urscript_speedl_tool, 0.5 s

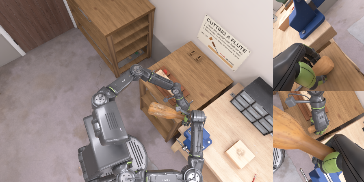R 267 1206 331, -26 90 -35, 37 42 83, 0, tips 13 52 118, 20 40 121, 5 35 118, -11 44 118, -27 47 108. L 295 1405 481, 5 100 2, -55 1 83, 32, tips 15 -22 124, 22 -70 126, 5 -68 125, -12 -64 122, -27 -65 109. Base. Camera 2278, -2 91 42, 100 2 0

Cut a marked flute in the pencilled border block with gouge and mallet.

speedl(in_tool([-0.003, -0.005, -0.002, 0.00, 0.01, -0.02]), a=5) # right
rq_move(255) # right
set_thumb([0.000, 0.000, 0.000]) # right
set_index([0.000, 0.000, 0.000]) # right
set_middle([0.000, 0.000, 0.000]) # right
set_ring([0.000, 0.000, 0.000]) # right
set_little([0.000, 0.000, 0.000]) # right
speedl(in_tool([0.000, 0.000, -0.019, 0.00, 0.00, 0.00]), a=5) # left
rq_move(209) # left
set_thumb([0.000, 0.000, 0.000]) # left
set_index([0.000, 0.000, 0.000]) # left
set_middle([0.000, 0.000, 0.000]) # left
set_ring([0.000, 0.000, 0.000]) # left
set_little([0.000, 0.000, 0.000]) # left
set_base([0.000, 0.000, 0.000])
